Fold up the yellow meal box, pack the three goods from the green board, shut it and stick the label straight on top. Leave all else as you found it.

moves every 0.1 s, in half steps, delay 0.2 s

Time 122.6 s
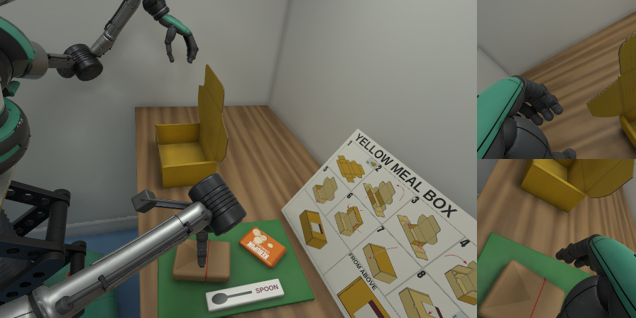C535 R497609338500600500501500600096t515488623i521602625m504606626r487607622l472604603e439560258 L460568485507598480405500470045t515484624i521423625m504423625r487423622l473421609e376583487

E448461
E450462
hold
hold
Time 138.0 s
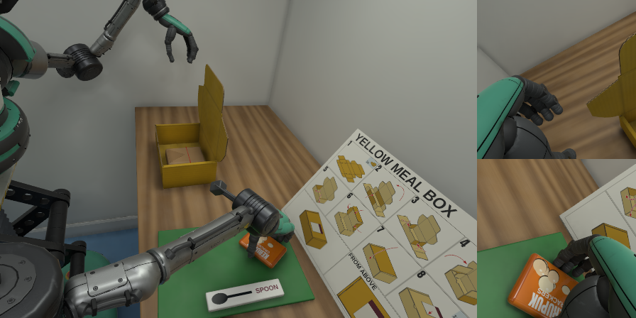C535 R531628351500600500565500576068t515505624i521587625m504587625r487588622l472586609e457564277 L460568485507598480405500470045t515484624i521423625m504423625r487423622l473421609e376582487

Rt500511500i500495500m500500499r500500499l500499500
Rt500517499i500492500m500498499r500499500
Rt500516500m500496500
Rt500516499i500490500m500495500l500499500
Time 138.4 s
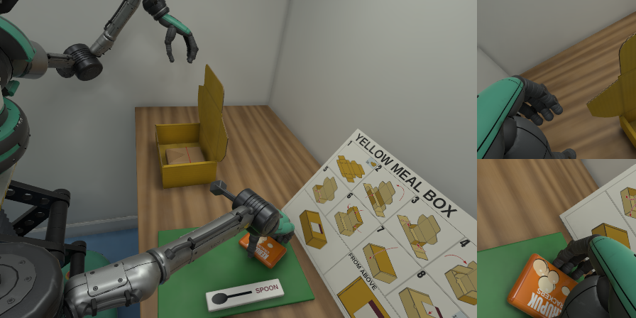C535 R531628351500600500565500576066t515506624i521586625m504587625r487586622l472584609e457563277 L460568485507598480405500470045t515484624i521423625m504423625r487423622l473421609e376582487

hold
Rl500499500
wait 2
R500464500
R498430500500502500500
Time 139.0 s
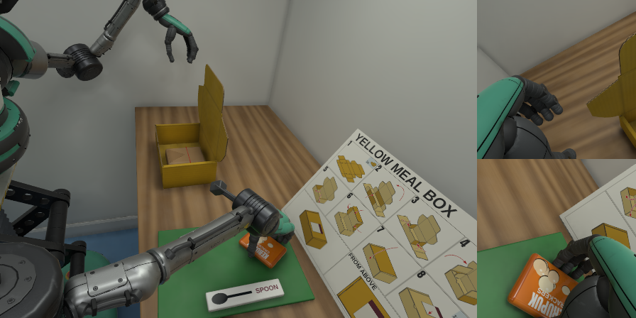C535 R531628351500600500565500576066t515506624i521586625m504587625r487586622l472582609e457564277 L460568485507598480405500470045t515484624i521423625m504423625r487423622l473421609e376582487

R484414504500512500500
R463422509500522500500
R434436518500528500500
R409452526500528500500
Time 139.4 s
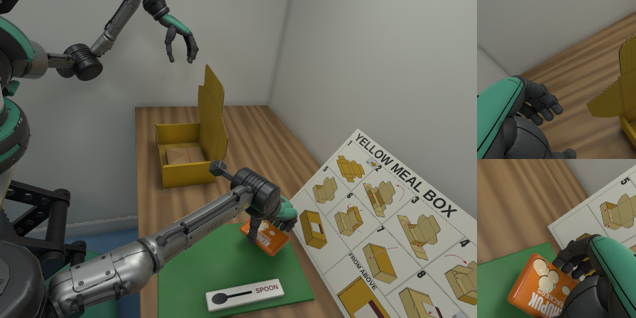C535 R528613352500600500571500570066t515506624i521586625m504586625r487586622l472582609e454559273 L460568485507598480405500470045t515484624i521423625m504423625r487423622l473421609e376582487

R397466533498526500500e482482480
R394474538498524500500
R393480544500524502500
R395486548500524502500
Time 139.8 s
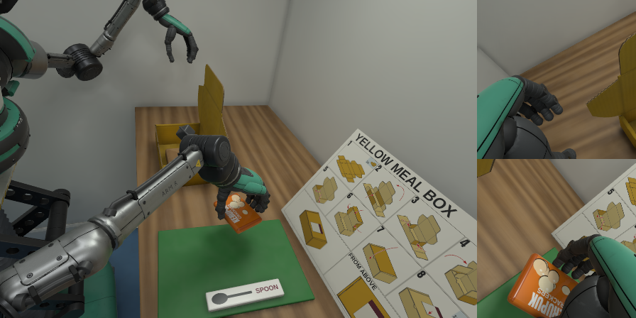C535 R508605359501600500583499555066t515506624i521586625m504586625r487586622l472582609e450556269 L460568485506598480405500470045t515484624i521423625m504423625r487423622l473421609e376582487

R404492561500524502500
R415496574500522502500
R433500590500516502500e560478592
R452502602500510502500e560478612
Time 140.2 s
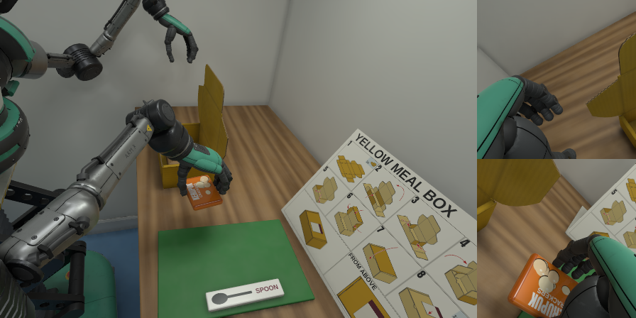C535 R488603371500600501592499540066t515506624i521586625m504586625r487586622l472582609e456554276 L460567485507598480405500470045t515484624i521423625m504423625r487423622l473421609e376582487

R468504609498508502500t499516500r501498500e555486622
R475506612500506500500e543490625
R479508613500506500500e531496623
R482508611500506500500e519500620
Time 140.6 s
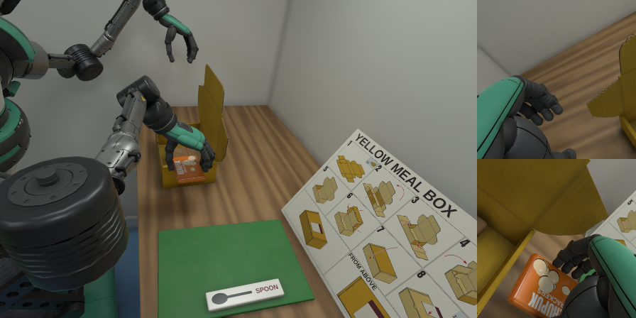C535 R481603390500600500594501534066t515506624i521586625m504586625r487586622l472582609e465551294 L460568485506598480405500470045t515484624i521423625m504423625r487423622l473421609e376583487

R478508610e507500619
R474510610e498504612
R472512610502500498500e488506611
R474512602e480508605
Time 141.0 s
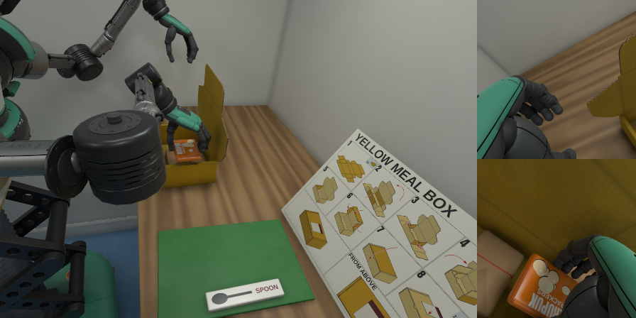C535 R476606417499600499595501531066t514506625i521586625m504586625r488587622l472582609e469551326 L460567485507598481405500470045t515484624i521423625m504423625r487423622l473421609e376582487

R484508563
R494504522
hold
hold
